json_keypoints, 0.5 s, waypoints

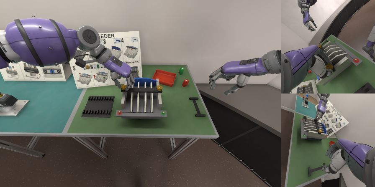R 442 -312 197, 0 0 -100, 66 75 0, 35, tips 15 21 125, 24 72 125, 6 72 125, -10 40 66. L 498 78 151, 0 1 -100, 13 99 1, 18, tips 16 -30 124, 24 -63 126, 6 -64 125, -10 -42 56. Base. Head 0 50. Camera 158 0 504, 64 0 -76, 0 -100 0
{"right": {"points": [441.8, -311.9, 316.6, 423.6, -332.7, 196.5, 460.0, -290.9, 196.6], "thumb": [14.9, 21.4, 124.7], "index": [23.8, 71.7, 125.2], "middle": [5.9, 72.2, 125.1], "ring": [-9.8, 40.4, 66.1]}, "left": {"points": [497.5, 76.8, 271.0, 500.4, 96.6, 151.2, 495.6, 59.2, 150.9], "thumb": [15.6, -30.5, 124.1], "index": [23.7, -62.6, 125.7], "middle": [6.3, -63.6, 125.0], "ring": [-9.9, -42.2, 56.4]}, "base": [0.0, 0.0, 0.000], "head": [-0.001, 0.870]}

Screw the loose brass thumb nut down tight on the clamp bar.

{"right": {"points": [442.3, -312.1, 316.5, 423.8, -333.0, 196.5, 460.6, -290.7, 196.5], "thumb": [14.6, 21.3, 124.2], "ring": [-9.8, 40.4, 65.8]}, "left": {"points": [497.6, 76.8, 271.9, 508.9, 79.7, 151.9, 487.0, 74.1, 151.9], "thumb": [14.9, -45.4, 119.2], "index": [22.3, -53.1, 122.6], "middle": [5.8, -56.5, 122.2], "ring": [-9.9, -42.6, 56.1]}}
